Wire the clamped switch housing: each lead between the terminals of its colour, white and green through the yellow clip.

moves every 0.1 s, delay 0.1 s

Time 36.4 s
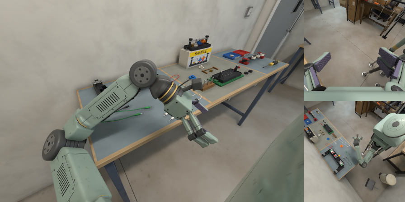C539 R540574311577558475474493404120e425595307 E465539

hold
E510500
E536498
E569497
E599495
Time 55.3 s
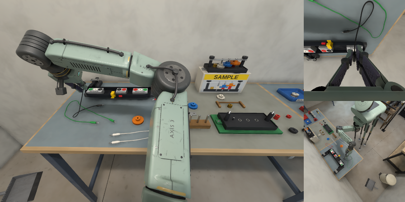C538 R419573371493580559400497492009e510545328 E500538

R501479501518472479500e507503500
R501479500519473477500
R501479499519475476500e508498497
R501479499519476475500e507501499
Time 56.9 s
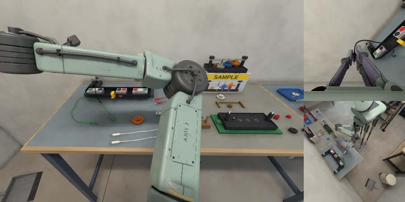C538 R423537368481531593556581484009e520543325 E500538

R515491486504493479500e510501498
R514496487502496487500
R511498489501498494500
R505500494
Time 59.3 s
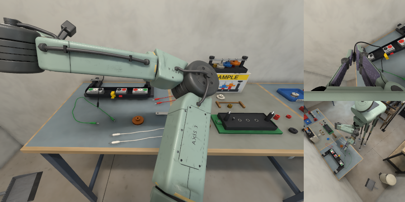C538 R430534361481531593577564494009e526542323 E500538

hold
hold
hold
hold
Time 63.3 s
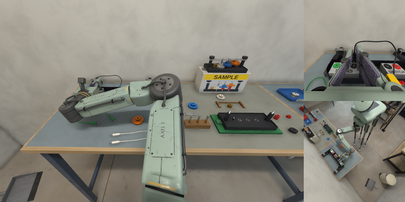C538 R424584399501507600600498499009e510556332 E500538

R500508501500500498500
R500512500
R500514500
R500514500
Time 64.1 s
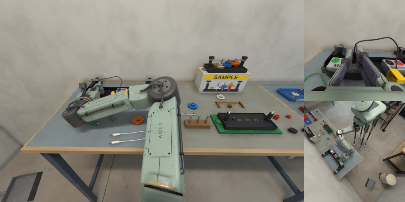C538 R423590399501504600600496499009e508559334 E500538

R500500500
R500499500
hold
hold
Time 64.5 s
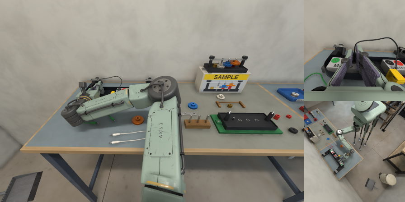C538 R423589399502506600600495499009e509558333 E500538

hold
R500499500500500500510
R500499500500500500506
hold
R500501500
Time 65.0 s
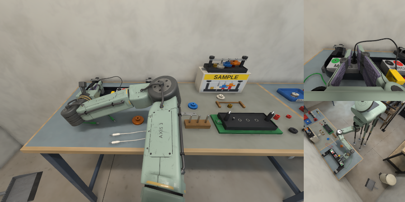C538 R423589399502506600600495499015e509558333 E500538

hold
R500500496
R500498492498500500500
R500494487493500501500
R500490483487500502500
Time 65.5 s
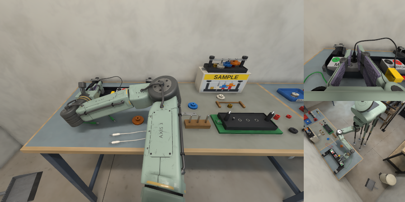C538 R424589397502509600600495499015e510557333 E500538

R502487481478500502500
R503487481470500501540
R504489480462498499540
R506495480456495498540
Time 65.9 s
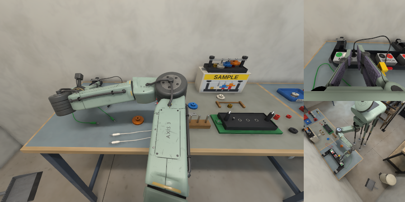C538 R424584389501542591600497500019e515553330 E500538

R509502480453492497540e504500499
R510507479454490496540
R509509479461490496500
R508510481469490497500
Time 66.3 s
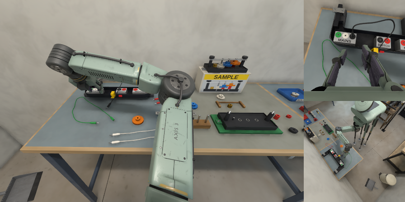C538 R428584380496589546599497514052e515554331 E500538

R508510486479492498500
R505508491489495499500
R503505495495498499500
hold
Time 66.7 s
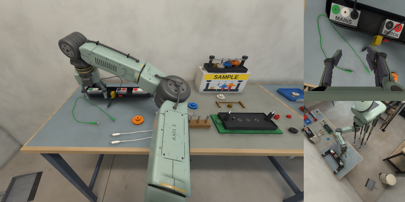C538 R430587375494597522597500524070e514558332 E500538

hold
R502501501500504499460
R504501502500510499460
R507502503499518500460e501494498
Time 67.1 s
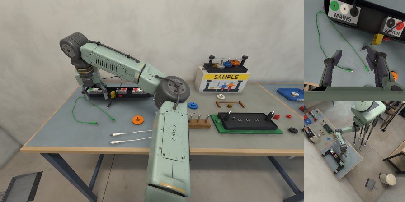C538 R431588375495598520597500523070e513558332 E500538

R509503504499524500461
R512504505500531500500
R513505506500535499500
R514506507501535499500e497496499
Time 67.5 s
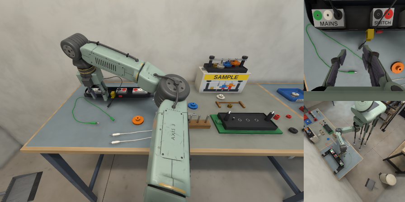C538 R434589376502598520599500490042e513556332 E500538

R512508506501532499488e498497499
R511513506501526499500
R508517505501517500500e503498499
R506519504501509500500e505495498
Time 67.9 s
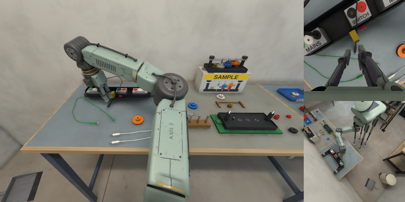C538 R440593379512598517585499447021e512556332 E500538

R505518504e505498499
R503516503500501500500e505504500
R502513502
R501509501
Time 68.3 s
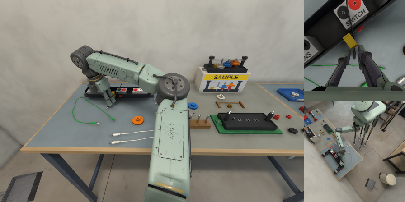C538 R442601381514598517580500439021e514556331 E500538

R500505501500500500479
hold
hold
R500500500
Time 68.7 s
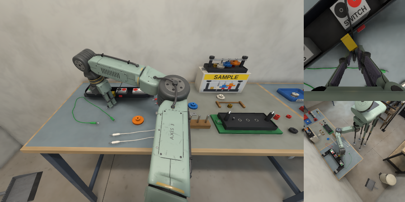C538 R442603381514598517579499439014e514557332 E500538

hold
hold
hold
hold
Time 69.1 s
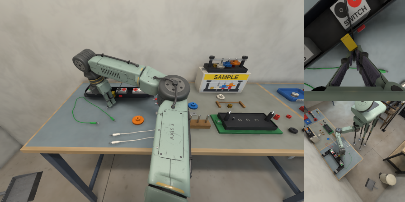C538 R442603381514598517579499439008e514557332 E500538

R499495499500499500500
R499489498501498500500
R499482498503495499500
R500477500507491498500
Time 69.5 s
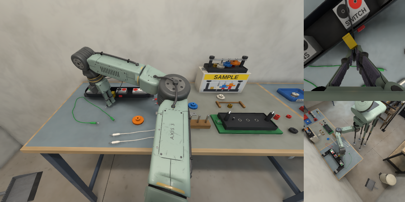C538 R442600380513597518581500441008e514556331 E500538

R502473503514486496500e511480491
R505468506522481494500e519475486
R508471506527478492500
R510478509530478491500e530494488
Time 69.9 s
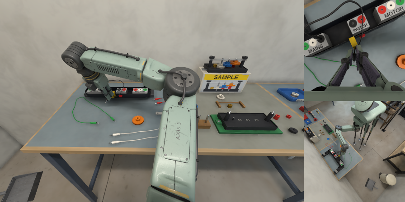C538 R443589381513589543592505461008e518549328 E500538

R510485509530480490500e529509494
R510488511532482489500e528516496
R511494514532486490500
R511499517530490493500
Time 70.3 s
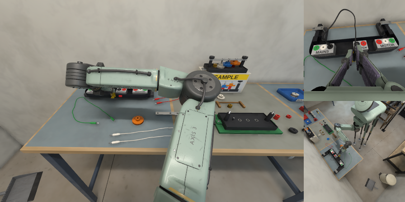C538 R447583385507559580600501490008e531550324 E500538

R509501521525493496500
R507502523518496498500
R504502524511498499500
R502501521
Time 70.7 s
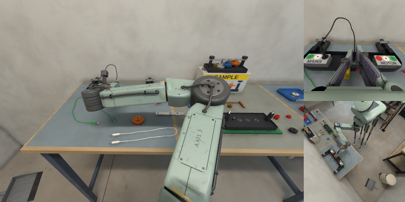C538 R451584394502530595600497499008e538553322 E500538

R501501515
R501501510
R500500505
hold
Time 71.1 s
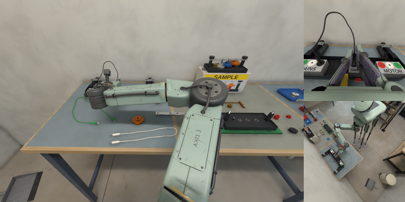C538 R451584400502528596600497499008e538554323 E500538

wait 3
R500501500
R500503500
R500505500
R500507500
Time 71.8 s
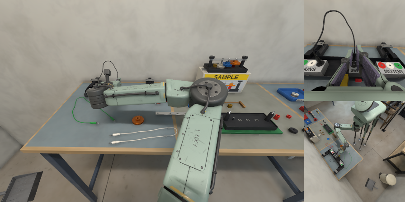C538 R451584400502528596600497499008e538555323 E500538

R500509500
R500511500
R500513500
R500517501
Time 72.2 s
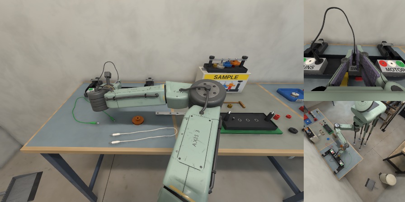C538 R451587400502528596600497499008e537557324 E500538

R500515501
R500515501
R500513501497499500500
R500506501
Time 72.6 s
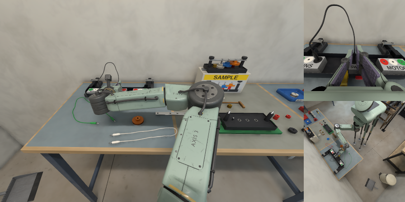C538 R451589400502526596600497499008e537558325 E500538

R500503501
R500501501
hold
R500501501
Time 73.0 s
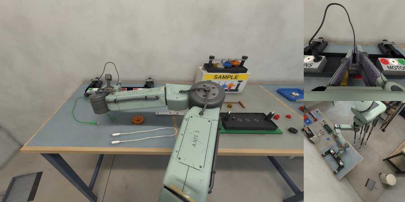C538 R451589400501528596600497500008e538558324 E500538

hold
hold
R500501501500500500510
R500501501500500500507
hold
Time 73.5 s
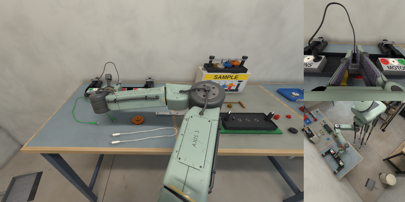C538 R451589400501528596600497500013e538558324 E500538

hold
R500499498
R500498495499500500500e500494498
R500494490496500501500
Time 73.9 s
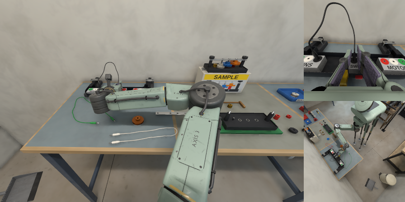C538 R451589400501528596600497500015e538558324 E500538

R500490486492500501500
R503486483486501502500
R506482481479502503500
R513481479473504506525e511497493
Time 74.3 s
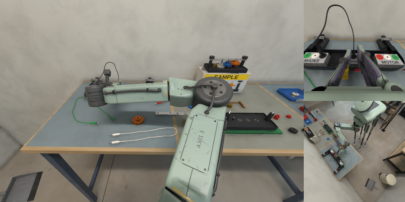C538 R452585394501542591600499499015e539553321 E500538

R523483477470507511500
R534489479468512515500
R543494484469518518500
R549498494469524519500
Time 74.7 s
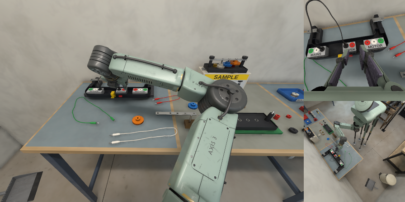C538 R463578385500576564598514484033e545553318 E500538

R552502505469528517500e508508497
R552505514470529514500e500500500
R551506520471531511500e492489502
R551508523473532508500e486490506
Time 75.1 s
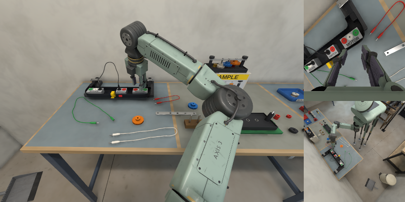C538 R484579387497597526578519440040e549557317 E500538

R548512522479531505500e486498509
R543517518486527503500e492505508
R536521514492522501500e500502501
R525521509496516499500e503498497
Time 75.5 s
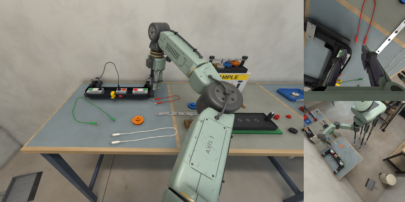C538 R503585395493600499545503411040e544555319 E500538

R516517505499509499500
R508512502500504499500
R504506501
R501501500
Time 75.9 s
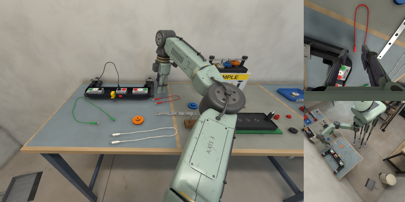C538 R509591397494600498533500406040e546556318 E500538

hold
hold
R500504500501500500481
R499509500
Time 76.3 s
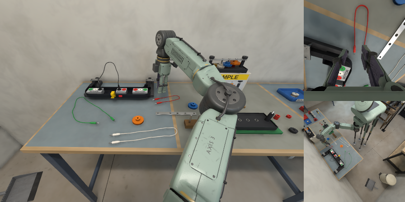C538 R510591397494600498534500406040e546556318 E500538

R499516499
R499520499500501500500
R499523499
R499522499e506508498
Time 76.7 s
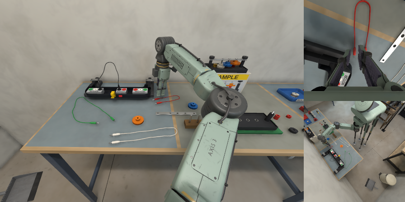C538 R509598397494600499533501406021e548559318 E500538

R499519499
R500513500
R500509500
R500506500500501500479
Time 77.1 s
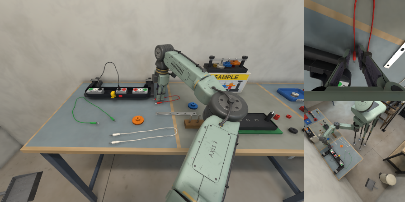C538 R509605397494600499533501405021e550563317 E500538

hold
hold
hold
hold
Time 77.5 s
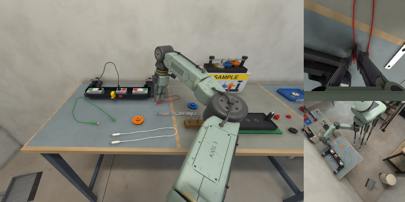C538 R509606397494600499532501405009e551563318 E500538

hold
hold
hold
R500496500
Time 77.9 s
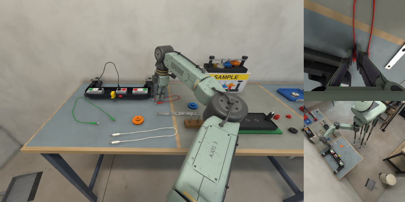C538 R509606397494600499532501405009e550563318 E500538

R500489501501499500500
R500477501506498501500
R501467501512497502500e514486485
R501457501521496503500e525484474
